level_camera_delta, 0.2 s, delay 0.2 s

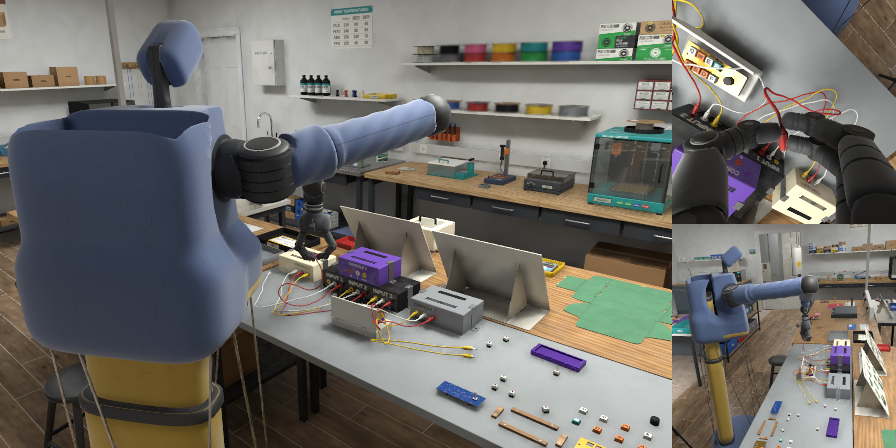R -82 670 1740, -1 100 2, -99 -1 13, 3, tips 0 -15 158, 15 6 160, -15 14 160. Base. Camera 890, 0 30 95, 100 1 0

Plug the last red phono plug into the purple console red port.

R539560548502547499497t500502499i500498499m500497498 B500500500
